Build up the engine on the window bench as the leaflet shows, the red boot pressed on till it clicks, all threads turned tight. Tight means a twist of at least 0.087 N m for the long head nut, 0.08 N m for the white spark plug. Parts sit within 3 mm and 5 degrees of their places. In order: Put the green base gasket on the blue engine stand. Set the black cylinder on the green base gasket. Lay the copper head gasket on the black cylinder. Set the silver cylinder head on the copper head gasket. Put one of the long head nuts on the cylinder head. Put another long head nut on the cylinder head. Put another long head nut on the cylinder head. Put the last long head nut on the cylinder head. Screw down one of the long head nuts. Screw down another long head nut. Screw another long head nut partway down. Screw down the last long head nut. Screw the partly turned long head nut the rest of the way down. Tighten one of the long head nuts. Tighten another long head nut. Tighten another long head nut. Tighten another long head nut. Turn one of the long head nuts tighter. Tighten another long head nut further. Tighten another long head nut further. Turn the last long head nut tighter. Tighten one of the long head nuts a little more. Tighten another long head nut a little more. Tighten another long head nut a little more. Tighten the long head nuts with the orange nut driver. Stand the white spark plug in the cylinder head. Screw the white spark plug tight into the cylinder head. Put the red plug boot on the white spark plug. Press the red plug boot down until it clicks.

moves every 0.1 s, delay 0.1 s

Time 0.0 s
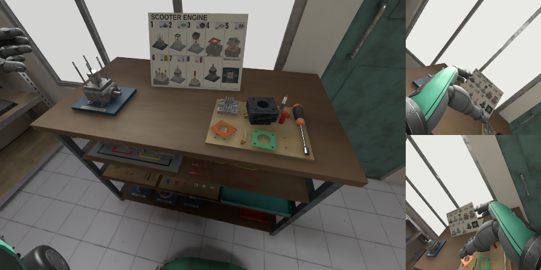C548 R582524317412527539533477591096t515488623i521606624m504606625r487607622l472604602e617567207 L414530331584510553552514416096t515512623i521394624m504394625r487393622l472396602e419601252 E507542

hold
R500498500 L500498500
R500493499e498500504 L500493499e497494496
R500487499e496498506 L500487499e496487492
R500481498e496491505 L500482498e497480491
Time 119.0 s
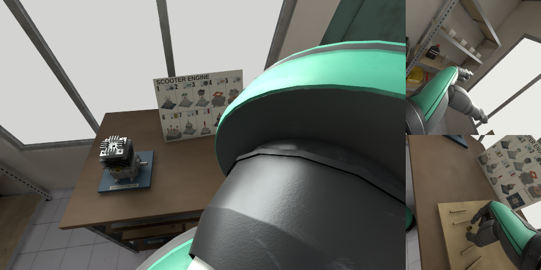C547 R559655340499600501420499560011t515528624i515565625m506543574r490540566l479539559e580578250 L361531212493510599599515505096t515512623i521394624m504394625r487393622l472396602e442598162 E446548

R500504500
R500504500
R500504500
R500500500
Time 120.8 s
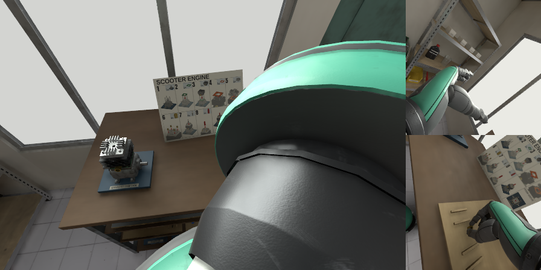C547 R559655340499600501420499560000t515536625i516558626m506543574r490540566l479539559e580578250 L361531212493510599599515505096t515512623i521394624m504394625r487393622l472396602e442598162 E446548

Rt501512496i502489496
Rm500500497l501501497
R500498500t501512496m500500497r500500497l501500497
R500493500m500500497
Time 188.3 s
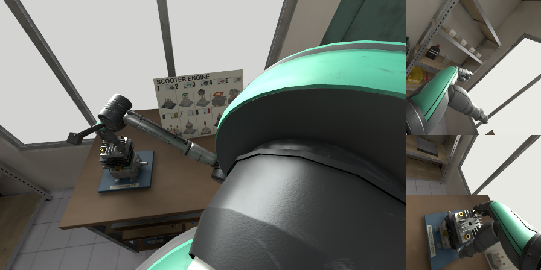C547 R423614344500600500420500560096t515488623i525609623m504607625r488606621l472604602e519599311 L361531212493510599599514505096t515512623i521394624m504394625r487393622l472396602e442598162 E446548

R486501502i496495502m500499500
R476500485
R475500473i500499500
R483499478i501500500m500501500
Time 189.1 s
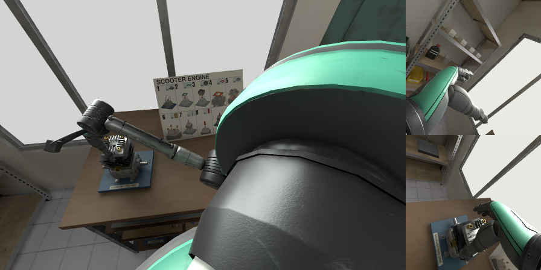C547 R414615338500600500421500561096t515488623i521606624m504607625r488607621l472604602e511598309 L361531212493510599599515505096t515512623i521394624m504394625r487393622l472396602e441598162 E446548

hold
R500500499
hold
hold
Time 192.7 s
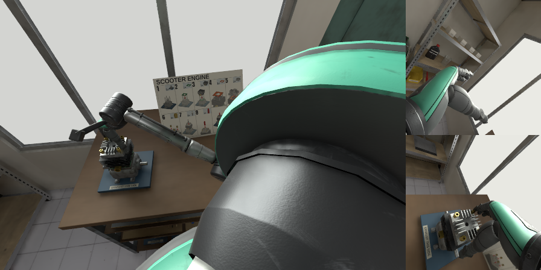C547 R421615345500600500420500561096t515488623i521606624m504606625r487607622l472604602e517598313 L361531212493510599599515505096t515512623i521394624m504394625r487393622l472396602e441598162 E446548

R489499473
R505499484i501501499
R513500499i500501500
R514500511i500501500
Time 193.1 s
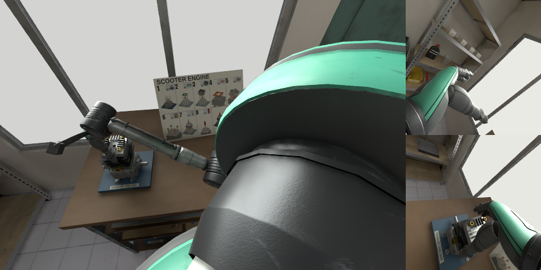C547 R417615336500600500421500561096t515488623i521605624m504606625r488607622l472604602e514599310 L361532212493510599599514505096t515512623i521394624m504394625r487393622l472396602e442598163 E446548

R515500517
R515500518r498495501
R515500520
R513500519m497494501r500500499
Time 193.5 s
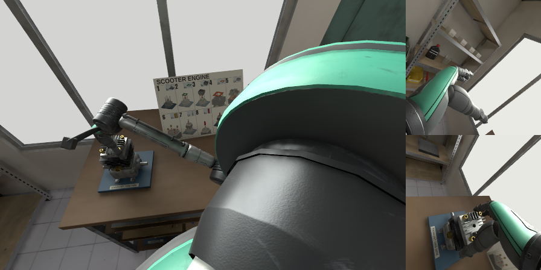C547 R421615341500600500420500560096t515488623i522606624m507611624r488607622l472604602e518599311 L361531212493510599599514505096t515512623i521394624m504394625r487393622l472396602e442598162 E446548

R500500513m499498500r500501500
R487501505
R477501486i497497501
R476500472i499500500
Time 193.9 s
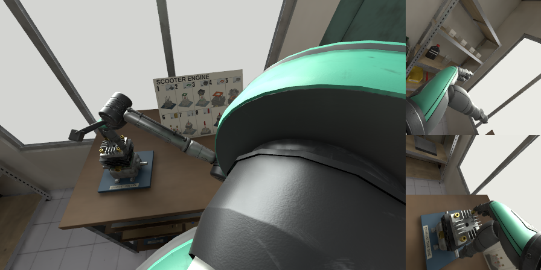C547 R421615345500600500420500561096t515488623i521605624m504606625r487607621l472604602e517598313 L361531212493510599599515505096t515512623i521394624m504394625r487393622l472396602e441598162 E446548

R489499473
R505499483i501501499
R513499498
R514500511
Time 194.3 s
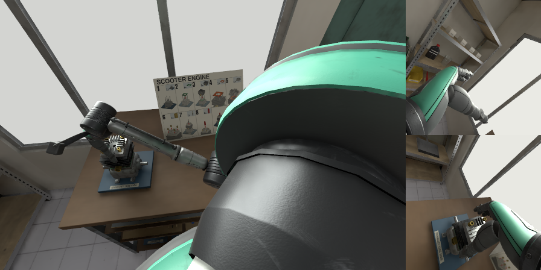C547 R417615336500600500421500561096t515488623i520605624m504606625r487607622l472604602e514599309 L361532212493510599599514505096t515512623i521394624m504394625r487393622l472396602e442598163 E446548

R514500518
R516501520r497495502
R515500520
R514500521i498502499m497495501r500499500
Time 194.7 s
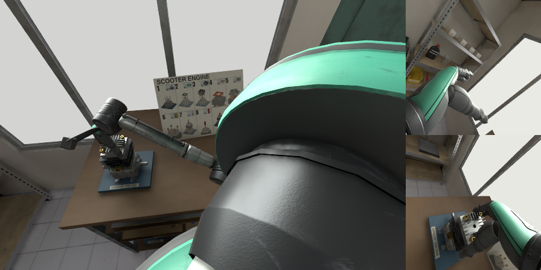C547 R421615340499600500420500560096t515488623i523604625m506610624r487607622l472604602e518599311 L361531212493510599599514505096t515512623i521394624m504394625r487393622l472396602e442598162 E446548

R501500513i496502499m500499501
R488501506
R479502487i494500500r500501500
R477500473i498502499
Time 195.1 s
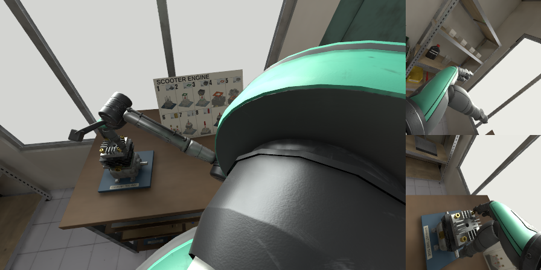C547 R421615345500600500420500560096t515488623i521604625m504606625r487606622l472604602e517598313 L361531212493510599599515505096t515512623i521394624m504394625r487393622l472396602e441598163 E446548

R489499473i501502499
R504499483
R513499498
R514500512
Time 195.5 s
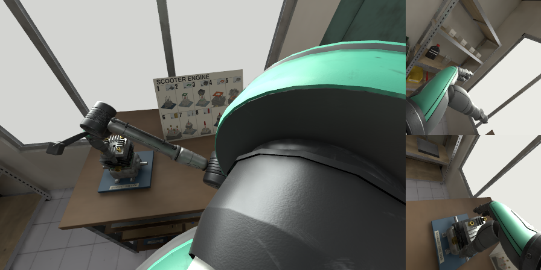C547 R416615336500600500421500561096t515488623i520602625m504607625r487607622l472604602e514599309 L361532212493510599599514505096t515512623i521394624m504394625r487393622l472396602e442598163 E446548

R514500518r499496501
R515501518r499494501
R515500520r500498500
R514500520i497502499m497495500
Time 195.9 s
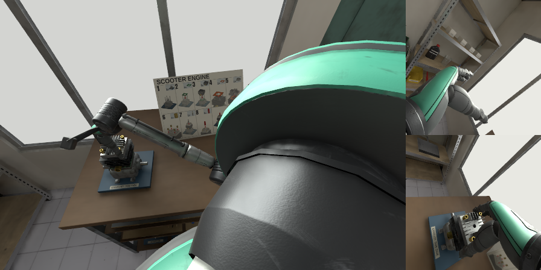C547 R421615341499600500420500560096t515488623i523604625m507610625r488606622l472604602e518599311 L361531212493510599599514505096t515512623i521394624m504394625r487393622l472396602e442598162 E446548

R501500513m499498500r500501500
R488501506i494502499
R479502488i494500500
R477500473i498502499
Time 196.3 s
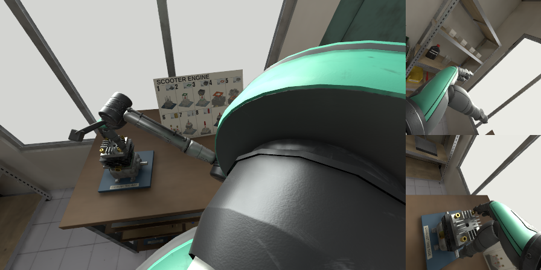C547 R421615345500600500420500560096t515488623i521604625m504606625r487607622l472604602e517598313 L361531212493510599599515505096t515512623i521394624m504394625r487393622l472396602e441598163 E446548

R489499473i500502499
R504499483
R512499498
R514500512
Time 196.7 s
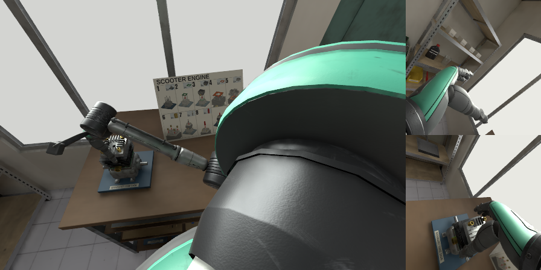C547 R417615336500600500421500561096t515488623i520606624m504606625r488607621l472604602e514599309 L361532212493510599599514505096t515512623i521394624m504394625r487393622l472396602e442598163 E446548

R515500518
R515501518r498495502
R515500520
R513500519r500499500
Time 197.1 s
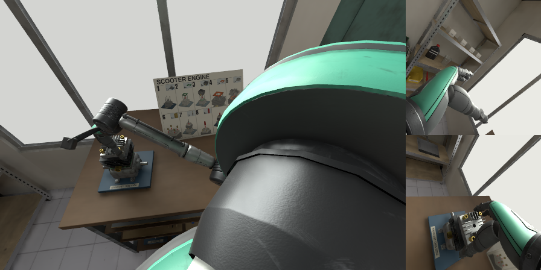C547 R421615341500600500420500560096t515488623i521606624m507611624r487607622l472604602e518599311 L361531212493510599599514505096t515512623i521394624m504394625r487393622l472396602e442598162 E446548

R500499513r500501500
R485500502i497495502
R475500485i500499501
R474500472
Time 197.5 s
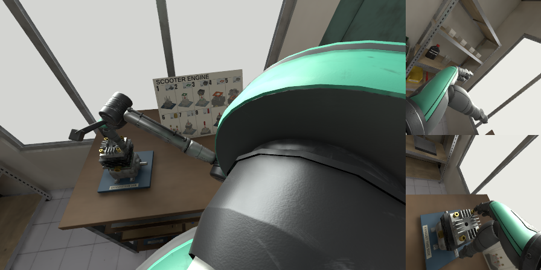C547 R421615346500600500421500561096t515488623i521606624m504606625r487607622l472604602e516598312 L361531212493510599599515505096t515512623i521394624m504394625r487393622l472396602e441598162 E446548

R484499478
R495499491
hold
hold
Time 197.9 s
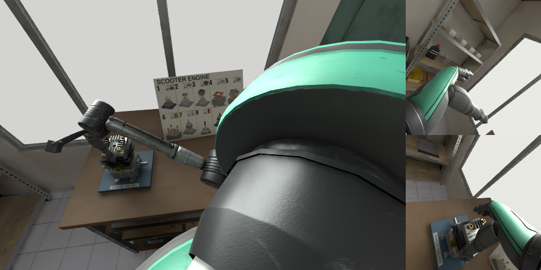C547 R414615338500600500421500561096t515488623i521605625m504606625r487607622l472604602e512598310 L361532212493510599599514505096t515512623i521394624m504394625r487393622l472396602e442598163 E446548

hold
hold
hold
hold
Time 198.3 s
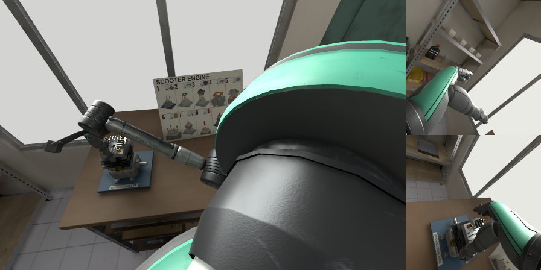C547 R414615338500600500421500561096t515488623i521605625m504606625r487607622l472604602e511598309 L361531212493510599599515505096t515512623i521394624m504394625r487393622l472396602e441598162 E446548

hold
hold
hold
hold
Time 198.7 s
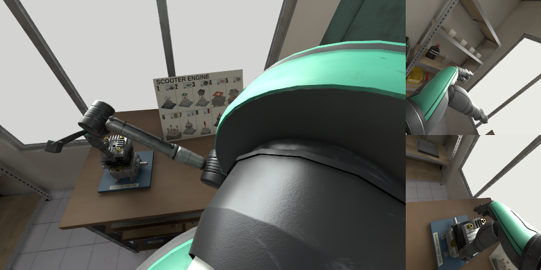C547 R414615338500600500421500561096t515488623i521605625m504606625r487607622l472604602e511598309 L361531212493510599599515505096t515512623i521394624m504394625r487393622l472396602e441598162 E446548

hold
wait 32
R501500500
R505500496
R510499493
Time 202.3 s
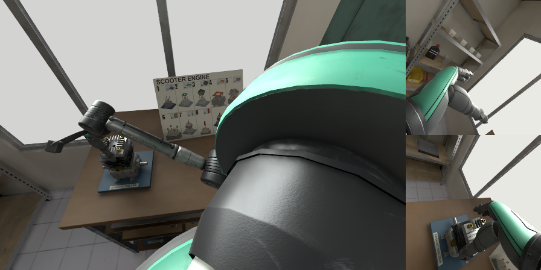C547 R414615337500600500421500561096t515488623i521605625m504606625r487607622l472604602e511598309 L361531212493510599599515505096t515512623i521394624m504394625r487393622l472396602e441598162 E446548

R513499500
R513500510e512500507
R513500515499501500500r500497501
R514500517r500496501
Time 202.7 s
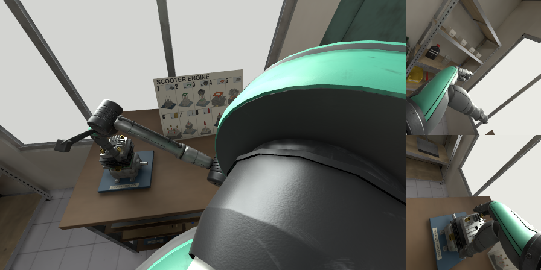C547 R419615339500600500421500561096t515488623i521604625m505607625r487609621l472604602e516599310 L361531212493510599599514505096t515512623i521394624m504394625r487393622l472396602e442598163 E446548

R515500519
R513500518
R500500513r500501500
R486501503i495496501
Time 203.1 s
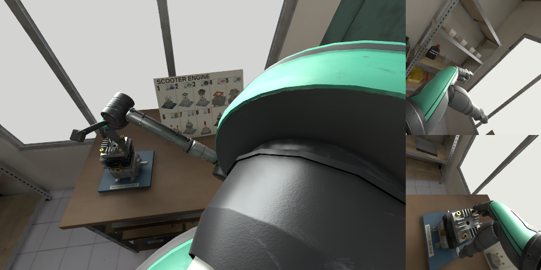C547 R424615346500600500421500561096t515488623i523608624m504606625r487606622l472604602e520598313 L361531212493510599599514505096t515512623i521394624m504394625r487393622l472396602e442598163 E446548

R475500485
R475500472i500501499
R489499473
R505499483
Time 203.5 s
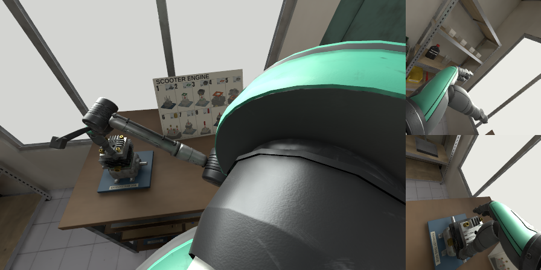C547 R415615338500600499421500561096t515488623i521601626m504606625r487607622l472604602e513598311 L361531212493510599599515505096t515512623i521394624m504394625r487393622l472396602e441598162 E446548

R514500498
R515500511
R514500518r499496501
R514501518r499494501
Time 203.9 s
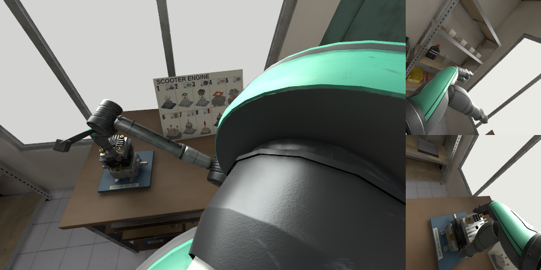C547 R419615338500600500421500561096t515488623i521601626m505606625r488610621l472604602e516599310 L361531212493510599599515505096t515512623i521394624m504394625r487393622l472396602e441598162 E446548

R515500520i500505498r500498500
R514501520i498503499
R501500513i496503499r500501500
R488501506i494501499
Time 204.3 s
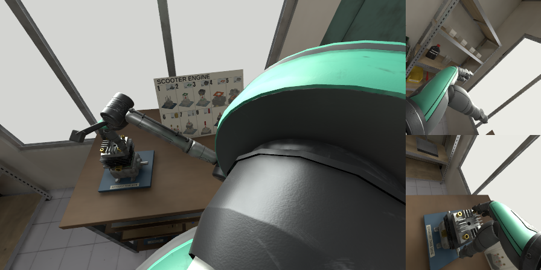C547 R423615345500600499420500560096t515488623i526608623m504606625r488606622l472604602e520599313 L361531212493510599599514505096t515512623i521394624m504394625r487393622l472396602e442598163 E446548

R477500486i497499500
R475499473i500499500
R483499478
hold
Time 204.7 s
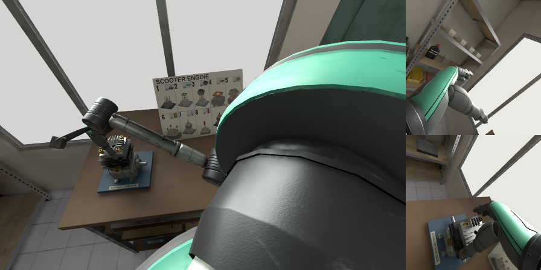C547 R414615338500600499421500561096t515488623i520603625m504606625r488607622l472604602e512598311 L361531212493510599599515505096t515512623i521394624m504394625r487393622l472396602e441598162 E446548

R500500499
hold
hold
hold
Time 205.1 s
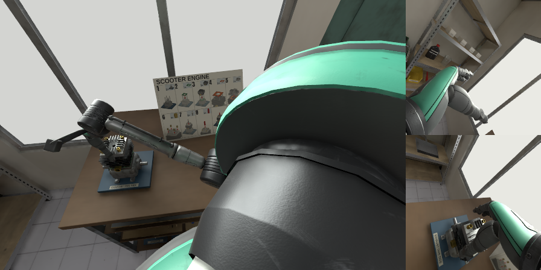C547 R414615338500600500421500562096t515488623i521602626m504606625r488607622l472604602e511598310 L361531212493510599599515505096t515512623i521394624m504394625r487393622l472396602e441598162 E446548

hold
hold
hold
hold
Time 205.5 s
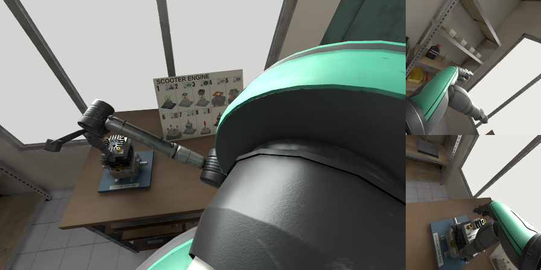C547 R414615338500600500421500562096t515488623i521602626m504606625r488607622l472604602e511598310 L361531212493510599599515505096t515512623i521394624m504394625r487393622l472396602e441598162 E446548

hold
hold
hold
hold
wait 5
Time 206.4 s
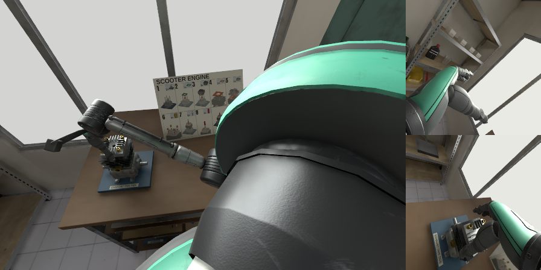C547 R414615338500600500421500562096t515488623i521602625m504606625r488607622l472604602e511598310 L361531212493510599599515505096t515512623i521394624m504394625r487393622l472396602e441598162 E446548

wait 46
R502488499t500508502i500499500m500497500r500497500l500498501
R506477498t500510502i500497500m500491500r500492500l500494503
R518472496i500498500m500495500r500490500l500493504
R531473493t500504500m500495500r500496500
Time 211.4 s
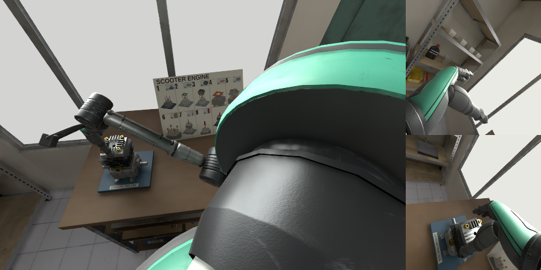C547 R416609337500600500421500562088t515495625i521597627m504601625r488601622l472601604e511597311 L361531212493510599599515505096t515512623i521394624m504394625r487393622l472396602e441598162 E446548

R541482490m500496500r500497500l500501500
R546494489500499499500l500499501
R543507490t500502500i501507498m500499500
R535516492t500507501i500504499m500499500
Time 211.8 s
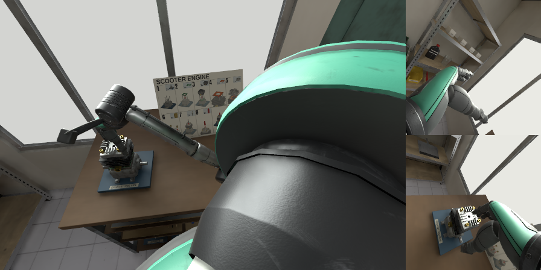C547 R433603333500600500421500561083t515498624i520595627m504596625r488597622l472598606e521600311 L361531212493510599599515505096t515512623i521394624m504394625r487393622l472396602e441598162 E446548

R524517494500500500500t500499500i500504498
R515513496t500498500i500502499
R507507498
R502502500500500499500
